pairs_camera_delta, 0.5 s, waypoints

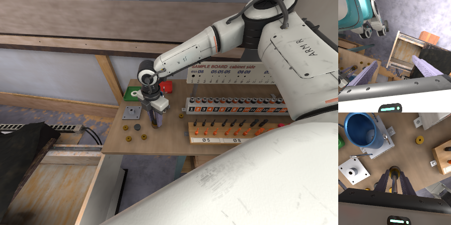R -65 43 550, 0 64 77, 78 48 -40, 39. L -384 86 117, 0 64 77, -89 34 -29, 128. Base. Head -26 50. Camera 490, 0 -64 -77

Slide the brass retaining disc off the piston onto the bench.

R: position x=+0 y=-42 z=-50 grip=-10 | L: position x=+0 y=+0 z=+0 | base forward=+0 left=+0 turn_left=+0.0
